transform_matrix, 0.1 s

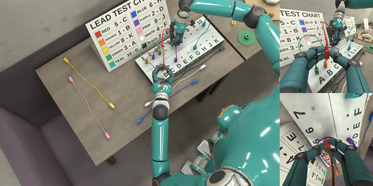R 586 -234 91, -5 32 -94, -85 48 21, 1, tips 0 -11 145, 12 11 147, -12 2 144. L 517 -58 161, 55 -82 -19, -83 -56 0, 9, tips 0 15 145, 12 -11 146, -12 -11 146. Base. Camera 267 413 1351, 21 -24 -95, -77 -63 0
right matrix: -0.523 -0.851 -0.050 0.586 -0.815 0.481 0.323 -0.234 -0.251 0.210 -0.945 0.091; gripper: 0.001; thumb: 0.000 -0.011 0.145; index: 0.012 0.011 0.147; middle: -0.012 0.002 0.144
left matrix: 0.110 -0.831 0.546 0.517 -0.156 -0.557 -0.816 -0.058 0.982 0.004 -0.191 0.161; gripper: 0.009; thumb: 0.000 0.015 0.145; index: 0.012 -0.011 0.146; middle: -0.012 -0.011 0.146
base: 0.000 0.000 0.000

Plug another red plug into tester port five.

right matrix: -0.523 -0.851 -0.052 0.586 -0.827 0.492 0.272 -0.232 -0.205 0.185 -0.961 0.088; gripper: 0.000; thumb: 0.000 0.001 0.140; index: 0.012 -0.007 0.138; middle: -0.012 0.000 0.143
left matrix: 0.110 -0.831 0.546 0.517 -0.157 -0.557 -0.816 -0.058 0.982 0.004 -0.191 0.161; gripper: 0.000; thumb: 0.000 0.005 0.142; index: 0.012 -0.004 0.143; middle: -0.012 -0.005 0.144
